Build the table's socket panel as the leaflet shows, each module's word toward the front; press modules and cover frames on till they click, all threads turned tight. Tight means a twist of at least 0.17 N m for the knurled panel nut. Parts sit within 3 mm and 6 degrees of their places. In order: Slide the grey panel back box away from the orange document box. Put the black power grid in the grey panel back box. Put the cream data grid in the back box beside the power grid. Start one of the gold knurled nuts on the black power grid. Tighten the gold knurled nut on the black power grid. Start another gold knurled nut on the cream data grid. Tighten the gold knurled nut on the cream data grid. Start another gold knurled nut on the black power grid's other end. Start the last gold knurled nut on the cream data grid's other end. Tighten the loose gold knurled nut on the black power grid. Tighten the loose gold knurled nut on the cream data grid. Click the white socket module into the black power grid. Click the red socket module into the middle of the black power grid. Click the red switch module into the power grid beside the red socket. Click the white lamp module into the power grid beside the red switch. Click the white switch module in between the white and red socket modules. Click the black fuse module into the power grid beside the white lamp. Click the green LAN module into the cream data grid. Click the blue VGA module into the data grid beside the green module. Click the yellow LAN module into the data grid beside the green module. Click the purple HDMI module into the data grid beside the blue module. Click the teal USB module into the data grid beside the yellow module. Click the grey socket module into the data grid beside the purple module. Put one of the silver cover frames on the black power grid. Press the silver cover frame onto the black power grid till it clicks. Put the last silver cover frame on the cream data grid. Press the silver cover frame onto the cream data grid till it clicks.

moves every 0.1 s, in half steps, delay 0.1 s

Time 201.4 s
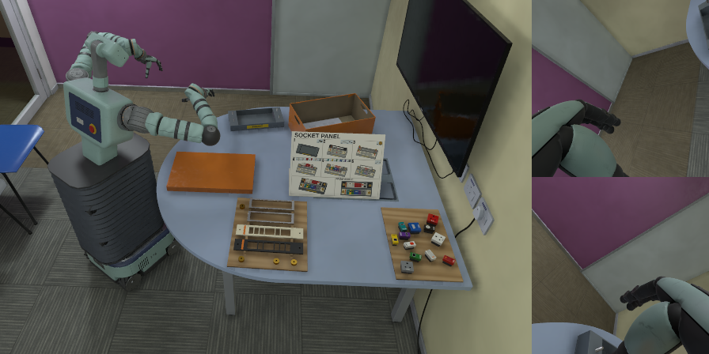C543 R429816730521596520523475594080t513490603i518589604m503590605e440793631 L355788760500600500439500421081t513510603i518411604m503411605e279755782

R484532458477528532500e498512504
R485520466482520522500e498508502
R489512475486512515500e498508504
R493504487493508507500
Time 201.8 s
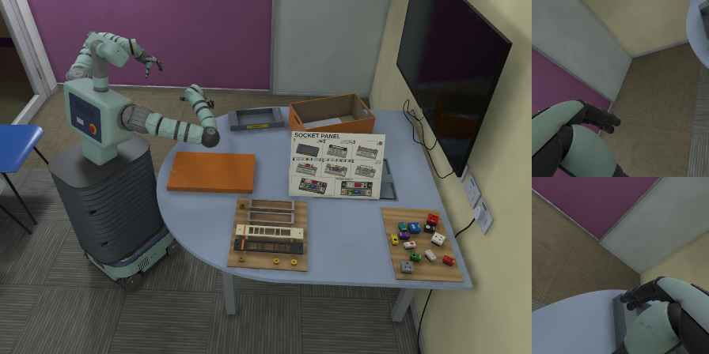C543 R425823721502600502544497590080t513490603i518589604m503590605e440795630 L355788760500600500439500421081t513510603i518411604m503411605e279755782

R496500496
R498498498498500500500
hold
R498496500500500500500
